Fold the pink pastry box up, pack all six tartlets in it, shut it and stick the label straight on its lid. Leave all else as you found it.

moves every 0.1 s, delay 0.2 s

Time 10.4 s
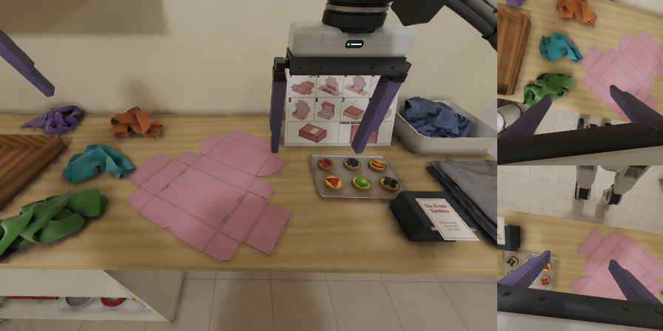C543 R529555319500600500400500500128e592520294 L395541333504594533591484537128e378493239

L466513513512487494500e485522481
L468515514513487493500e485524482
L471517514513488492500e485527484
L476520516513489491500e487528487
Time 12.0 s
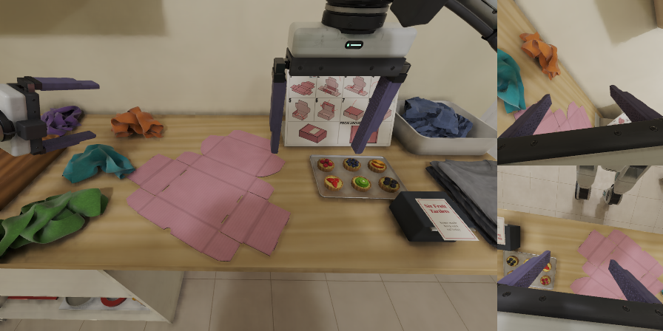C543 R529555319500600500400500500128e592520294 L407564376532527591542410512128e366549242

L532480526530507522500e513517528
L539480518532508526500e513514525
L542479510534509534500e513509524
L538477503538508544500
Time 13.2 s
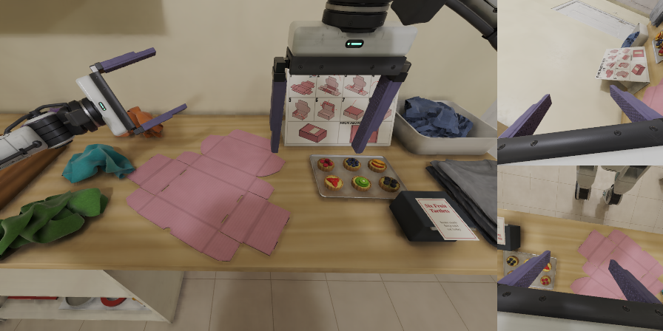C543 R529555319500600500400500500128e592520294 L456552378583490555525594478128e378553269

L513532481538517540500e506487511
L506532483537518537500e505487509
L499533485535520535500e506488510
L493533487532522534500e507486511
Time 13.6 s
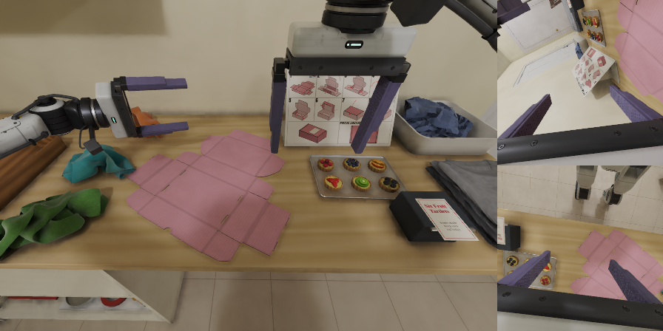C543 R529555319500600500400500500128e592520294 L462566370592519535468586538128e380548274

L487532488529522533500e506486510
L480531490526523531500e505484506
L474528492523523530500
L470525494521524528500
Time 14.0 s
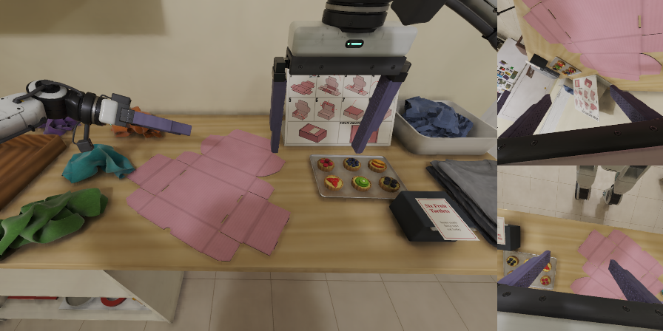C543 R529555319500600500400500500128e592520294 L457580364583551521457537582128e383542278

L467522494518523527500
L465518495515522525500
L463513497512522524500e506485505
L462510497509521523500e506484504
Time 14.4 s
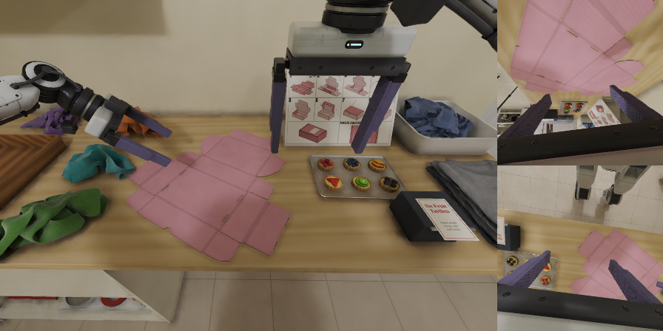C543 R529555319500600500400500500128e592520294 L444589362565574514478501598128e384538279

L462506497507519521500
L464504497505517519500
L465501498504516517500
L467499498503515516500
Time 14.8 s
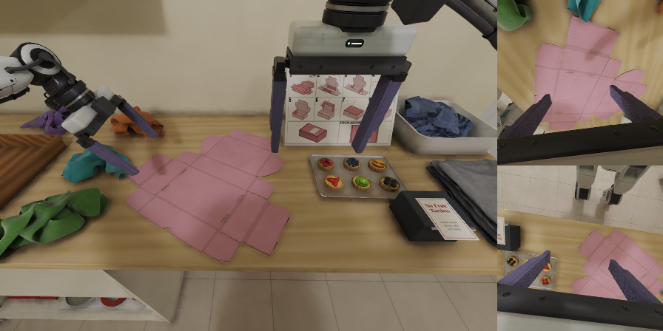C543 R529555319500600500400500500128e592520294 L426593361539592508515485598128e387531281

L469497497501513516500
L471496496500511515500
L475495495499510514500
L478494495498508512500
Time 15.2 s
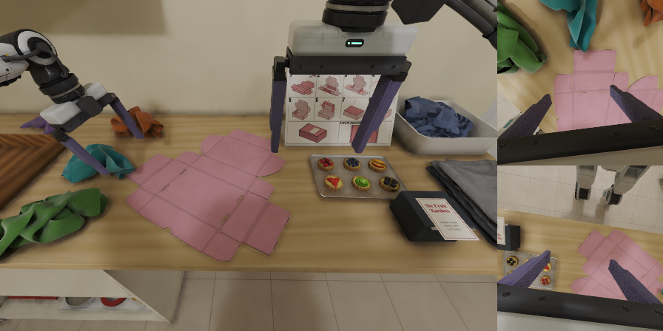C543 R529555319500600500400500500128e592520294 L413592359520598505536488592128e388528282

L482494497498506510500
L486495497498504508500
L491496498498503505500
L496498499
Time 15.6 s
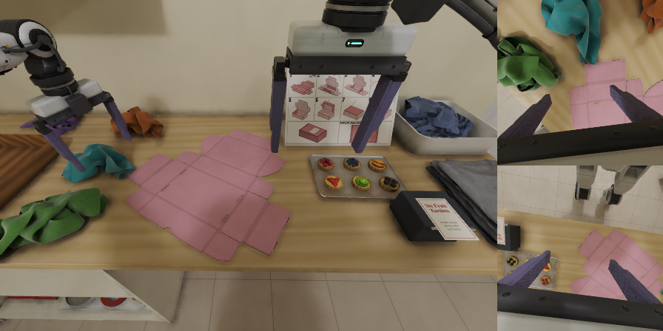C543 R529555319500600500400500500128e592520294 L403589357502600501548498588128e390525283

L499500499500500501500
hold
L500500500
hold
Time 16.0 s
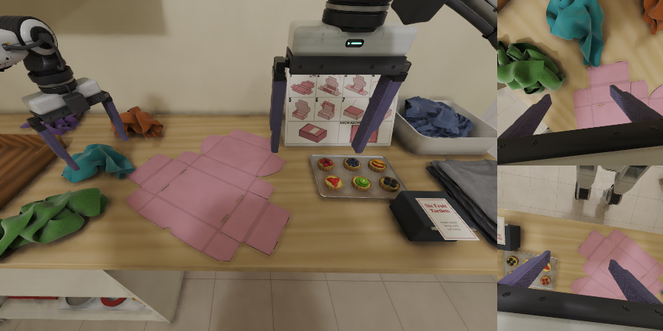C543 R529555319500600500400500500128e592520294 L402589357500600500549500587128e390524283

R498503499500504500484e501497499 L501502500500500500470
R491513495500517500500e502488496 L502506499
R484522492500529500467e502482494 L502509499500500500460
R482525491500534500500e499480494 L502511499500500500460
R482525491500535501484e496489498 L502511499500500500460
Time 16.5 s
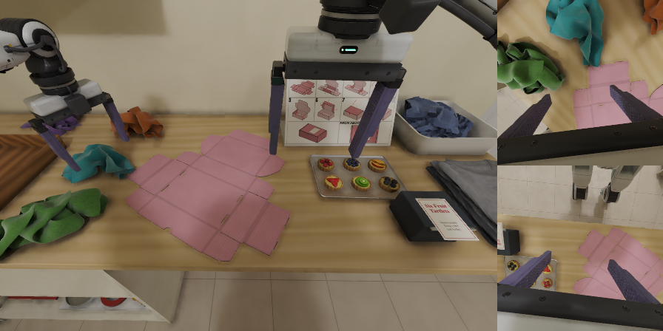C543 R526559318500600500402500518102e592516293 L403591357500600500549500587128e389525283

R483524490500535501500 L503512498500500500460
R483525490500535500484 L503514498500500500460
R482525491500534500500 L503520499500500500460
R482525491500534501484 L502530499500500500460e500508502
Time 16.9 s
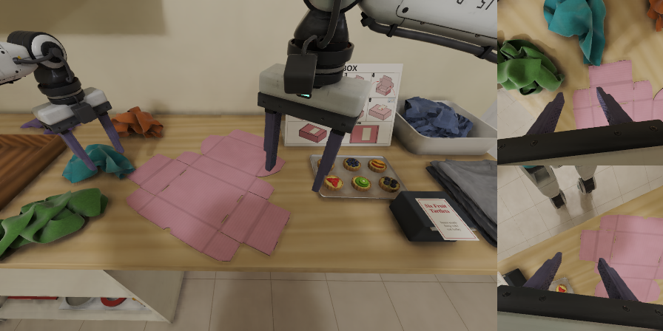C543 R519570313500600500424500565068e589514293 L404596356500600500549500587050e389527283

R483525491500535501500 L502546499500500500479
R483525490500535500484 L502549499
R482525491500534500500 L501531499
R482525491501534501484
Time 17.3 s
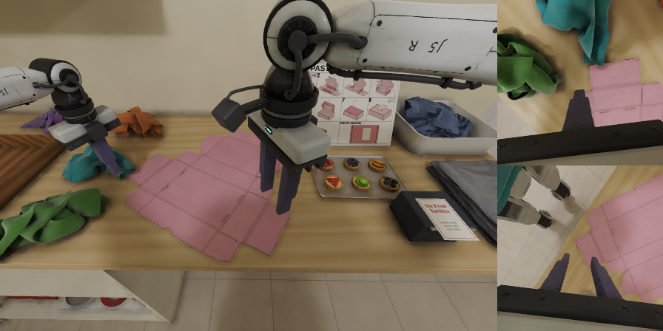C543 R511581309500600500468500595036e584515296 L405612356500600499549501587000e389534284

R483526490501535501500e484500504 L500499500
R483528491500534500485e482503505
R484534492500531500500
R486542494500526501500
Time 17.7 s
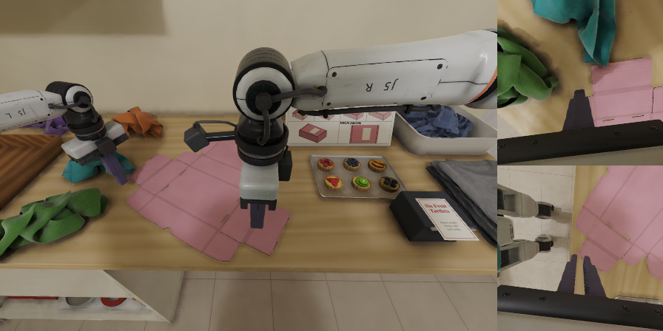C543 R503593305500600500519500598004e576517298 L405616356500600500549500587000e389535284

R492550497500515501500
R496547499500506501500
R498527500
R500507500
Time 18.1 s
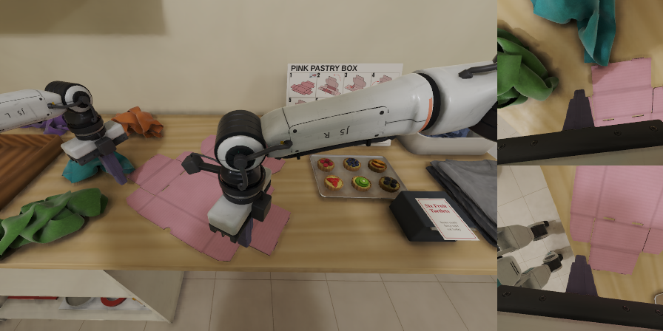C543 R498612303501600499549500587000e570526301 L405616356500600500549500587000e389534284

hold
hold
hold
R498513501 L501513499
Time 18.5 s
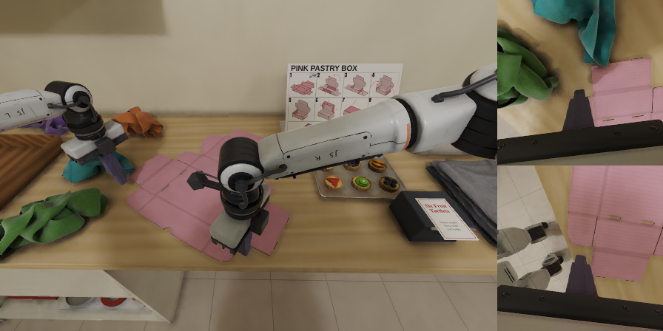C543 R498616303500600500549500587000e570527301 L405616356500600500549500587000e389534284

R496525501 L502525499
R496523501 L501524499
R497514502 L502515499
R497509501 L503508498
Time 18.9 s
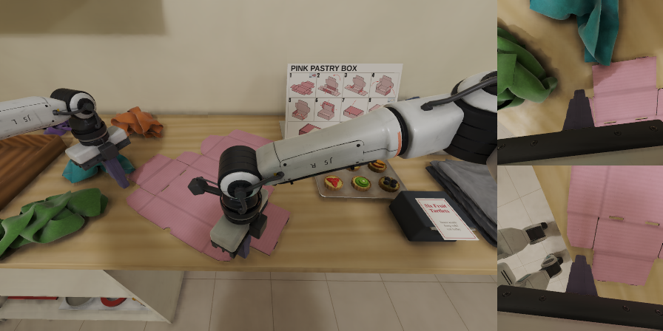C543 R497623303500600500549500587000e568532302 L406623355500600500549500587000e390538284

R497506502 L503505498
R496503503 L504503497
R493502504 L506502496
R493502504
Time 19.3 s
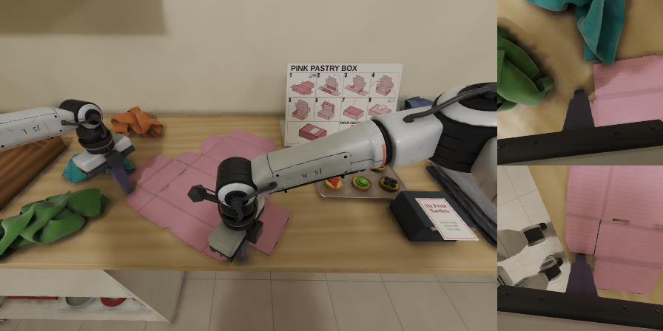C543 R496626304500600499549500587000e566534302 L406626355500600500549500587000e389539284

hold
R497502502501500501500
hold
R499502501 L504501496
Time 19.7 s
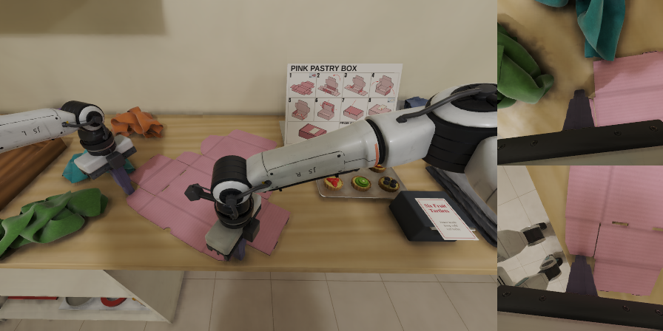C543 R495626304501600499549500587000e565534303 L407626354499600501549500587000e389539284

R511500497500496501500 L510500481499497499500
R527498493500492501500 L519498463499492499500
R539498489501488501500e536490494 L527498448499488499500
R545498487501486501500e544488490 L532499440499486499500
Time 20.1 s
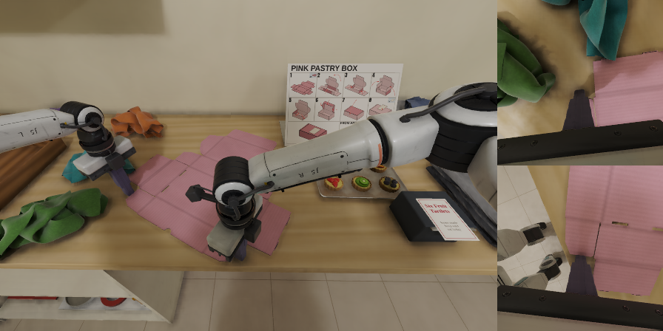C543 R499626303501600499546500589000e571533302 L410626349499600500546500589000e384537279

R547498487500484501500e547491486 L536500434499485498500e479492474
R548499488500483501500 L539500432499484498500e484495477
R546499489500484501500 L540499433499484498500e490499484
R542499490500485500500 L540500437498485498500
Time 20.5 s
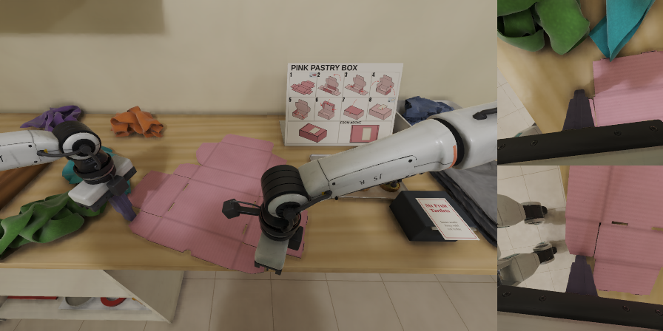C543 R520626297501600500525500597000e591529296 L422626323499600501526499597000e375534268

R535499492500487500500 L536500446498487498500
R527499494500489501500 L530500457499490498500
R514499497 L519500475499494498500
R503500499 L508500491
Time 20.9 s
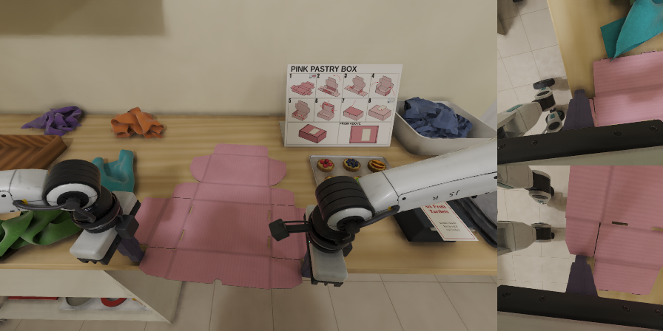C543 R537626294501600500505500600000e607528287 L437626298498600501505499600000e374536266

R498500500
hold
hold
hold
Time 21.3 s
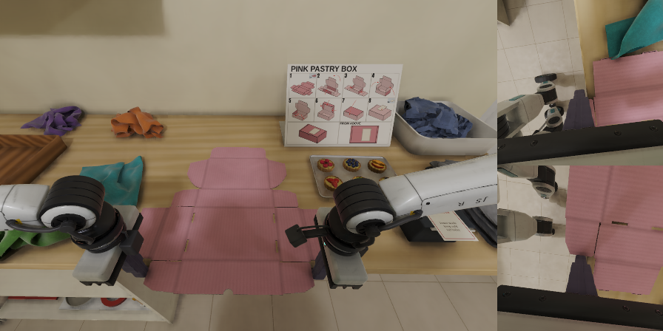C543 R540626293501600500502500600000e608528286 L440626294499600500501500600000e374536266

hold
R504499500500499501500 L495499500
R510496501 L489496501
R510483500 L490484501
R505471500 L499473500500500498510
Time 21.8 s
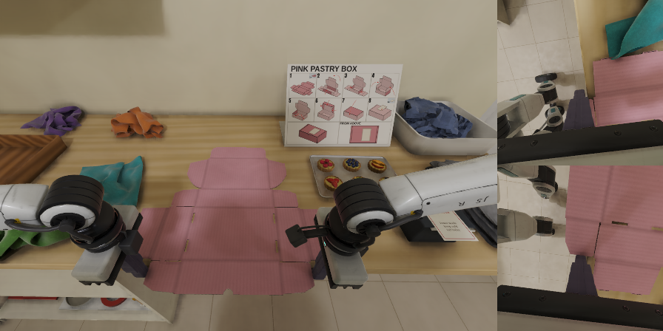C543 R542626293500600500501500600000e610528284 L438626294500600500501500600000e373536263

R501471501499501501500 L526480499500500489500
R499477502499501501510 L552493499499500478520e500502500
R499485506498502503508 L563499499499500473500e502506503
R499490509497505506515e507499491 L565500499500500472510e502510504
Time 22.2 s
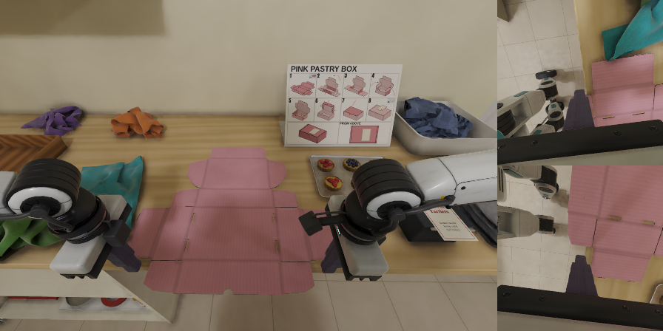C543 R543615294499600500502500600000e614523280 L444618294512599500501500600015e371535261

R498493515495508509500e512503489 L566500498500500471500e503514507
R497494520493509512526e514509488 L566500499500500471509
R496495523493511514500e512511489 L562500499500500473500
R497495524492512515512 L555501499500499476500
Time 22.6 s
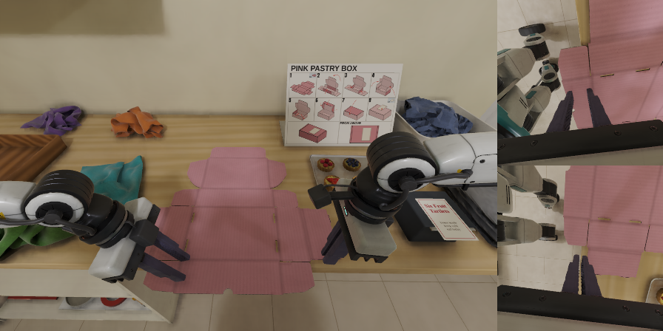C543 R543611298491599496508505600006e617522277 L469617293546589499502500600030e372538263

R496495524492512515500 L536506499500499484500
R496495524493512515511 L516511500500500492500
R496495524493512515500 L505513500
R497495524493512515511 L501512499
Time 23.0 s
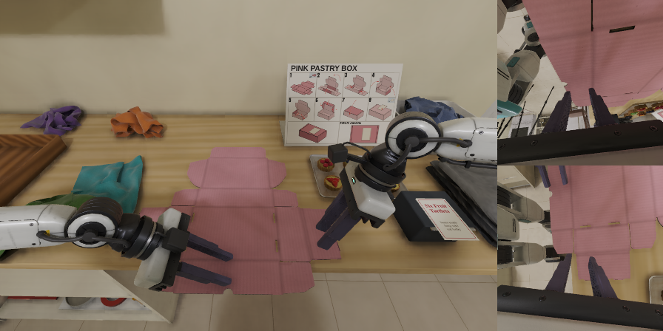C543 R541608308468594487523521595037e622528273 L491618293572569499501500600039e376546269

R496495524493512516500 L500509499
R496495524493512516510 L500507500501501500500
R497495524492512515500 L499507500506505499500
R496495524492512515511 L497510498511510500500
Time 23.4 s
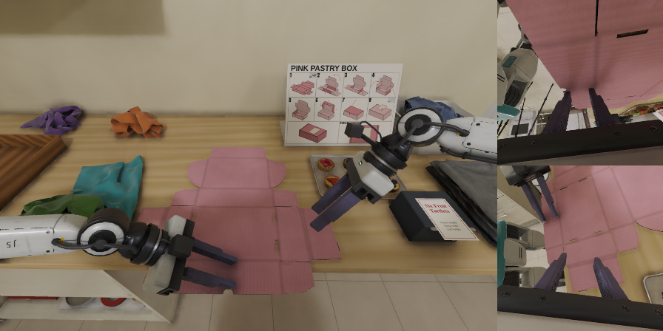C543 R539605320441580485533540585068e623536271 L493623293574567499502500600039e377550269

R495495524493512515500 L495512498516515501500
R496496525493512515511 L493513498519518501500
R496496525492512515500 L492513499519518502500
R496495525492512515511 L493513501517516502500
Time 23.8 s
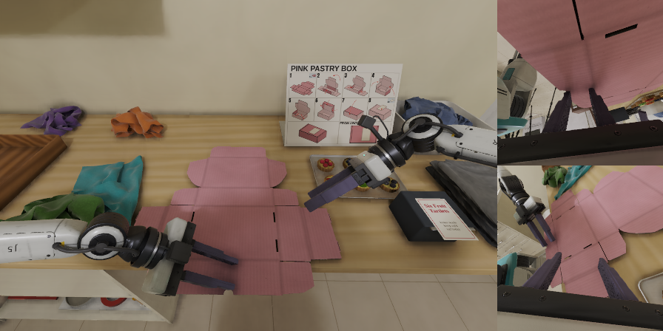C543 R538603331423562489536558573090e622543273 L492625293575566499519479596039e376552267

R496495525493512515500e495513504 L495512502510510502500
R497496523493511514500
R498498515496507509500
R499499506499503503500
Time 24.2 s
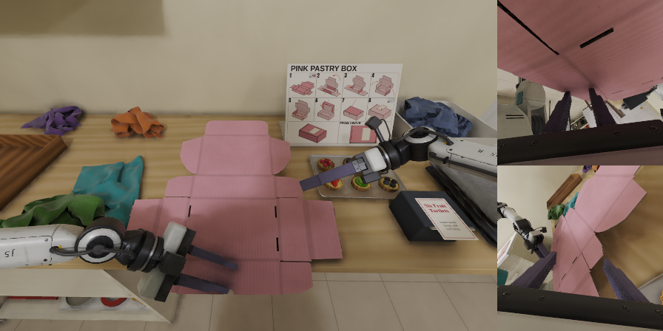C543 R536601341409542498533574559102e619549276 L491626292576565498536460584039e376553266

hold
hold
hold
hold
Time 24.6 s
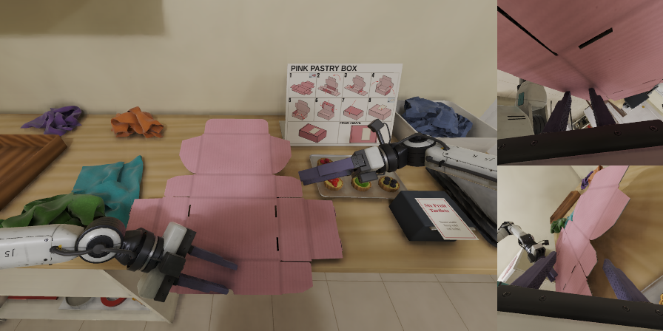C543 R536600344407537501532577556102e619550276 L491626292576565498537460584039e376553266

R499501502
R499502502
hold
hold
hold
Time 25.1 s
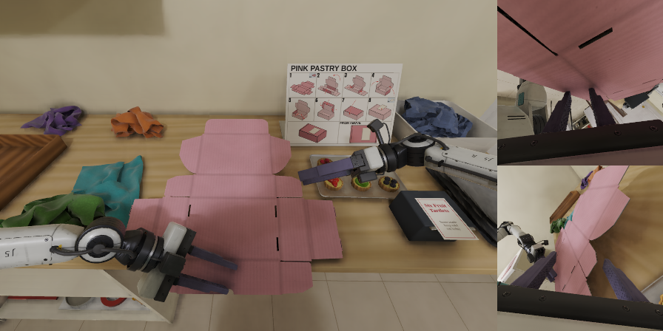C543 R535600344407537501532577556102e619550276 L491626292576565498537460584039e376553266

R484507501
R467514502
R460517502
R461517502
R462516501
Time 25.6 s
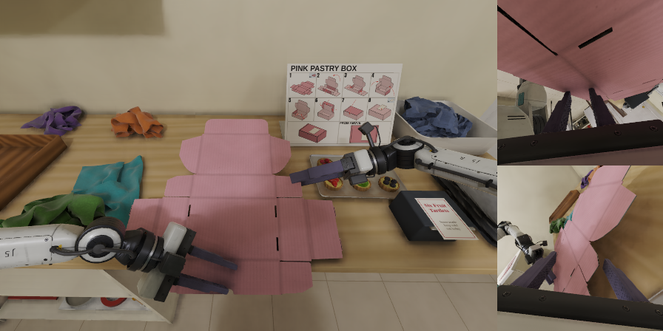C543 R526604344407537501531577556102e615553279 L491626292576565498537460584039e376553266

R465516500502499500500 L497508505499498503500
R482517495514494499500 L497507505496495503500
R500518490526489498500 L498507505493493503500e503496506
R509519487531486498500 L499506505491491502500
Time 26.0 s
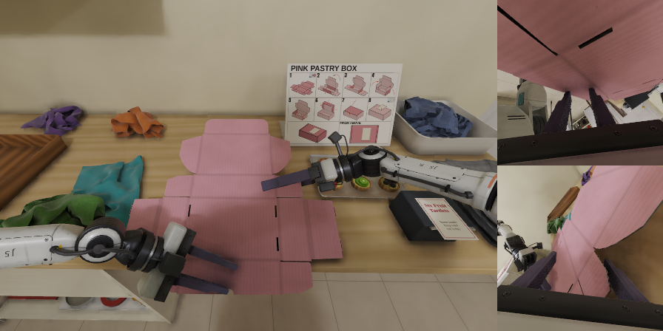C543 R511611344407537500530574560102e609558283 L491626292576566498536461585039e376552266

R508518488531485498500 L499506504490491502500
R503514493526488497500 L499507504489490503500
R498510497520491497500e499500502 L500506504487489503500
R495508500516491497500e496499504 L500506503486488502500
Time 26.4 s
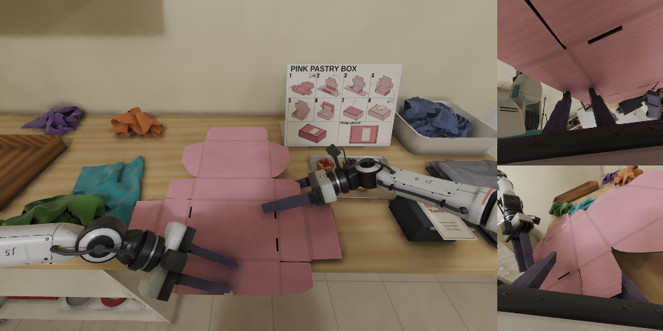C543 R513618338409540499516538591102e611563279 L491625292576565499526472592039e376552268

R494506501516491496500 L500506503486488502500
R495506501517492497500 L500506502486488503500
R495506500517491497486 L500506501486489503500
R495508500515492495500 L499507500491493502500
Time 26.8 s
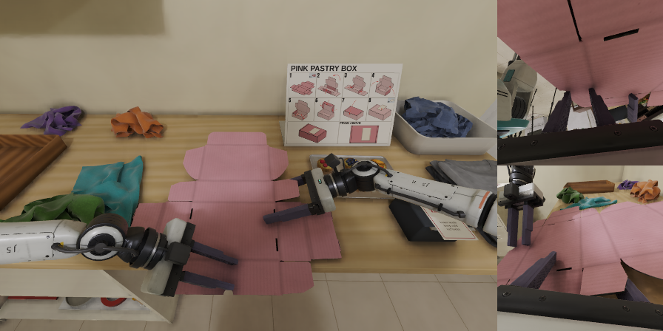C543 R512621338410545499505512599103e610563280 L492624293576566500510489599039e377551269

R495506500514493494472
R496506497512494495500 L498508499
R497506493510495497460 L498508499498500502500
R496505487506496499480
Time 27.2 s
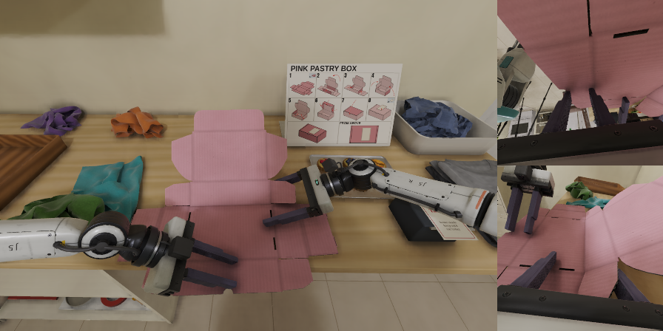C543 R511621338412548499496495600092e610563280 L493624294575566500501498600039e377551269

R498504487
R498505487
R498506487
R498509489501498498500
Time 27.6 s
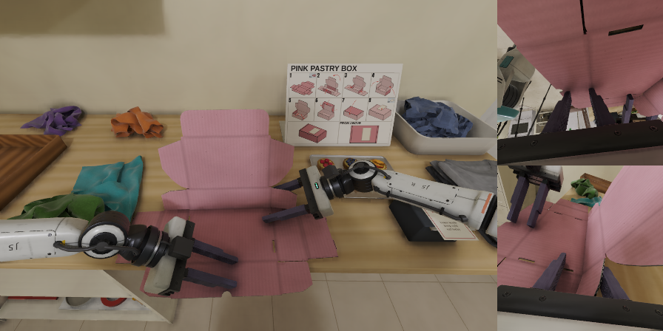C543 R511622335413549501494488599062e612563278 L493624293575566500501499600039e377551269

R498512491502497498500
R498513492502496498500
hold
hold
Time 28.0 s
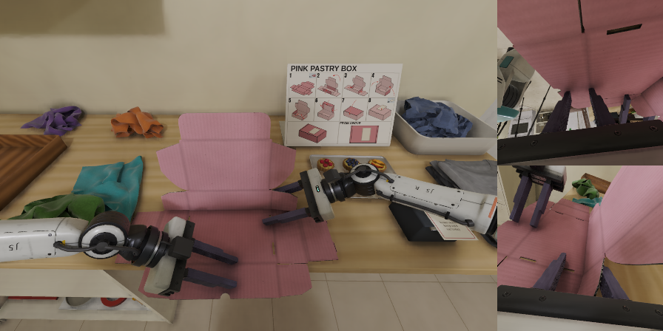C543 R510622334413548501493485599061e612563278 L493624294575566500501498600039e377551269

R499517490500498498489 L496496494498499504500
R499520488 L495486487498498507487
R499520487 L504487482499498512500e505492510
R500520490500499496500 L511496478499499518469e520499528
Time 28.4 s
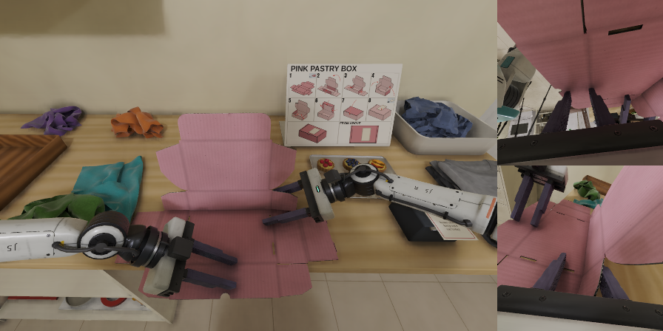C543 R510622334412547501492485599061e612564277 L492622291573568500500500600039e376548268

L516502477499500523500e541502547
L519505474499500526500e561508557
L519505475500499525500e573513553
L514507482501499520500e565510538
